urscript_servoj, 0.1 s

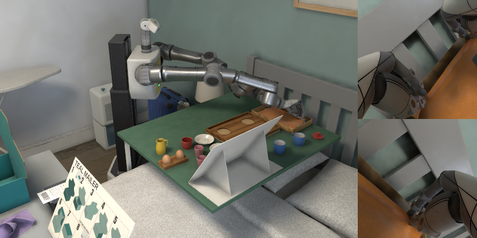R joints 96 30 -139 28 -143 -11 -88, 976 -282 46, 57 -10 -82, 75 46 47, 0, tips 18 48 133, 26 58 136, 6 58 135, -11 52 131. L joints 96 0 -100 45 50 -66 98, 846 -143 46, 32 8 -94, -91 -24 -33, 0, tips 18 -48 132, 25 -60 135, 6 -57 134, -11 -54 132. Torso joints 553. Base. Camera 446 -2113 978, -8 88 -47, 100 8 -1
servoj([1.6696, 0.5242, -2.4263, 0.4964, -2.4902, -0.1978, -1.5437]) # right
rq_move(255) # right
set_thumb([0.018, 0.048, 0.133]) # right
set_index([0.026, 0.058, 0.136]) # right
set_middle([0.006, 0.058, 0.135]) # right
set_ring([-0.011, 0.052, 0.131]) # right
servoj([1.6721, 0.0003, -1.7473, 0.7783, 0.8707, -1.1556, 1.7142]) # left
rq_move(255) # left
set_thumb([0.018, -0.048, 0.132]) # left
set_index([0.025, -0.060, 0.135]) # left
set_middle([0.006, -0.057, 0.134]) # left
set_ring([-0.011, -0.054, 0.132]) # left
set_torso([0.553])
set_base([0.000, 0.000, 0.0000])

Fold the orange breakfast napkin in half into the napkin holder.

servoj([1.6462, 0.4969, -2.4207, 0.4598, -2.4947, -0.1765, -1.5547]) # right
set_thumb([0.019, 0.064, 0.126]) # right
set_index([0.023, 0.046, 0.131]) # right
set_middle([0.006, 0.054, 0.132]) # right
set_ring([-0.011, 0.051, 0.131]) # right
servoj([1.6563, -0.0071, -1.7507, 0.7504, 0.8697, -1.1359, 1.7031]) # left
set_thumb([0.019, -0.061, 0.126]) # left
set_index([0.023, -0.048, 0.131]) # left
set_middle([0.006, -0.055, 0.132]) # left
set_ring([-0.012, -0.054, 0.132]) # left
